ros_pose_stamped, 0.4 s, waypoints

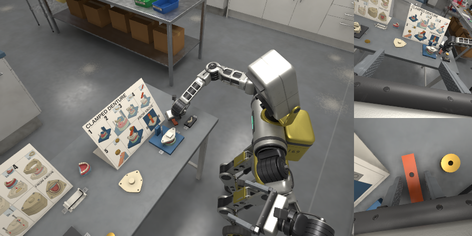R 513 -211 18, 24 -34 -91, -81 -58 0, 44. L 180 384 388, 83 -42 -37, -42 -90 10, 110. Base. Camera 326 665 1087, 12 -63 -77, -98 -17 -1
right_pose: {position: {x: 0.5128, y: -0.2108, z: 0.0175}, orientation: {x: 0.869, y: -0.446, z: 0.190, w: 0.099}}
right_gripper: {position: 0.0442}
left_pose: {position: {x: 0.1801, y: 0.3836, z: 0.3882}, orientation: {x: 0.815, y: -0.150, z: 0.536, w: 0.160}}
left_gripper: {position: 0.1100}
base: {forward: 0.0000, left: 0.0000, turn_left: 0.000}

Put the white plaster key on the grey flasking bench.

right_pose: {position: {x: 0.5092, y: -0.1964, z: 0.0546}, orientation: {x: 0.879, y: -0.426, z: 0.193, w: 0.095}}
right_gripper: {position: 0.0502}
